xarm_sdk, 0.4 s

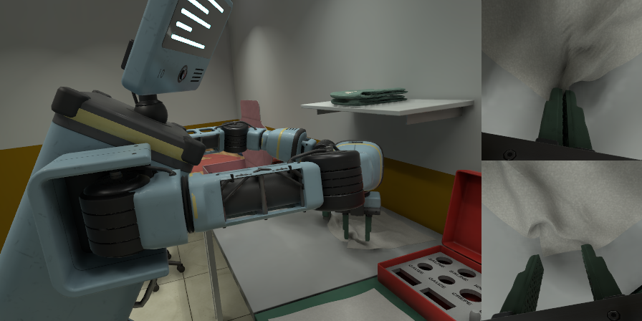R 619 -38 39, 0 2 -100, 80 -60 -1, 43. L 641 148 30, 1 1 -100, -91 -42 -1, 2. Base. Camera 134 -691 466, 25 94 -24, 95 -28 -10
right.set_servo_cartesian([619.4, -38.1, 39.3, -179.3, -0.6, 53.2])
right.set_gripper_position(329)
left.set_servo_cartesian([640.6, 148.1, 29.6, -179.3, 0.1, -64.9])
left.set_gripper_position(16)
base.move(0.0, 0.0, 0.0)

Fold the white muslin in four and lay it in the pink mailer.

right.set_servo_cartesian([623.9, -37.7, 35.3, -179.4, -0.6, 51.4])
left.set_servo_cartesian([640.6, 148.0, 29.6, -179.3, 0.1, -64.8])
left.set_gripper_position(0)
base.move(0.0, -0.1, 0.0)
